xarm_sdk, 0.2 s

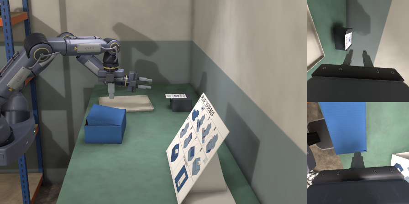R 562 -54 1011, -1 0 -100, 100 -9 -1, 0. L 755 377 948, 99 0 -14, 14 0 99, 30. Base. Camera 641 -1709 1517, 6 95 -31, 100 -6 0
right.set_servo_cartesian([562.5, -54.4, 1011.3, -179.7, 0.2, 84.8])
right.set_gripper_position(0)
left.set_servo_cartesian([755.2, 376.6, 948.2, 98.0, 0.2, 89.9])
left.set_gripper_position(232)
base.move(0.0, 0.0, 0.0)

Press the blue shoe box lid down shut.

right.set_servo_cartesian([565.0, -32.7, 982.0, -174.2, 0.3, 84.8])
right.set_gripper_position(309)
left.set_servo_cartesian([755.1, 376.6, 947.8, 98.1, 0.1, 89.9])
